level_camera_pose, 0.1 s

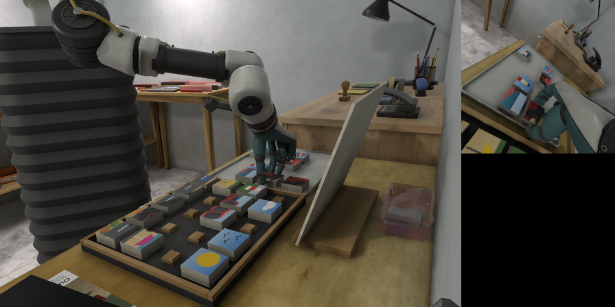R 75 260 683, 1 100 2, 54 -2 84, 51, tips 15 14 125, 24 79 126, 6 80 125, -10 41 66, -22 39 59. Base. Camera 292, -2 29 96, 100 5 0
R519565421501600502554498584051t500500500i500500500m500500500r500500500l500500500 B500500500

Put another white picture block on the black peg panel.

R519566421501600502554498584051l501500500
